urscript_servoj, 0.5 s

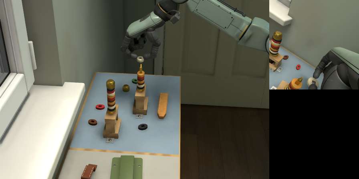R joints -3 -3 117 13 -79 -13, 529 89 177, -2 7 -100, 95 32 0, 9, tips 23 36 129, 24 73 131, 8 54 76, -13 51 68. Torso joints 772. Camera 33 1152 813, 37 -76 -54, -90 -43 0
servoj([-0.0472, -0.0484, 2.0443, 0.2224, -1.3865, -0.2243])
rq_move(236)
set_thumb([0.023, 0.036, 0.129])
set_index([0.024, 0.073, 0.131])
set_middle([0.008, 0.054, 0.076])
set_ring([-0.013, 0.051, 0.068])
set_torso([0.772])

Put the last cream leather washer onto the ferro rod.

servoj([-0.1438, -0.0896, 2.1286, 0.0323, -1.3958, -0.0461])
rq_move(255)
set_thumb([0.023, 0.045, 0.125])
set_index([0.026, 0.064, 0.127])
